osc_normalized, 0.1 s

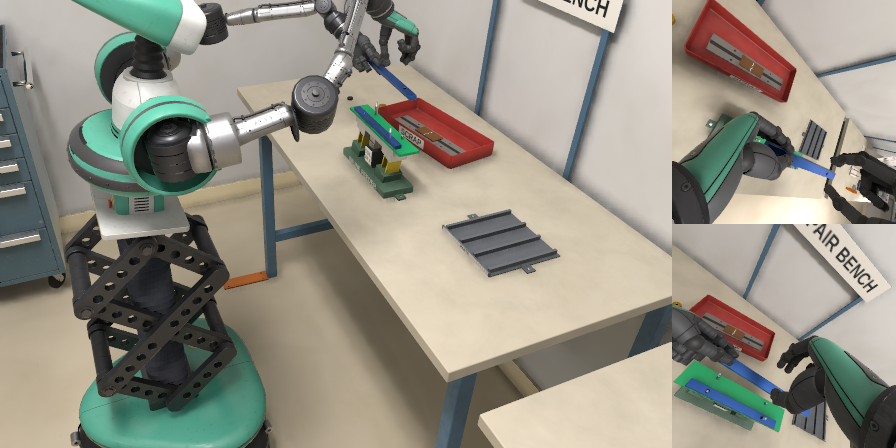R 645 -18 1183, 0 0 -100, 100 -1 0, 32, tips 15 23 124, 24 70 125, 6 70 125, -10 40 66, -22 39 60. L 646 71 1137, -2 -98 -17, -65 -12 75, 0, tips 15 -41 123, 23 -52 125, 6 -57 125, -10 -43 56, -22 -42 51. Base. Camera -112 -1315 1750, 34 74 -58, 91 -41 2

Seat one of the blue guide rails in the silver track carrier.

[0.000, 0.000, 0.000, 0.000, 0.000, 0.000, 0.34, 0.000, 0.000, 0.000, 0.000, 0.000, 0.000, 0.000, 0.000, 0.000, 0.000, 0.000, 0.000, 0.000, 0.000, 0.000, 0.000, 0.000, 0.000, 0.000, 0.000, 0.000, 1.00, 0.000, 0.000, 0.000, 0.000, 0.000, 0.000, 0.000, 0.000, 0.000, 0.000, 0.000, 0.000, 0.000, 0.000, 0.000, 0.000, 0.000, 0.000]
